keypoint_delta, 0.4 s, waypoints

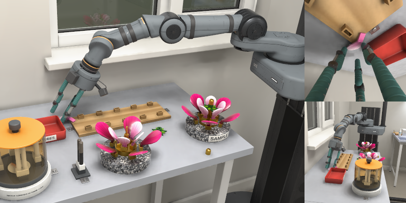R -272 718 1213, -47 88 -8, 43 15 -89, 45. Base. Camera 746, 3 47 88, 100 -7 0

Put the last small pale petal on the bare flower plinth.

R501471500505501489494497511
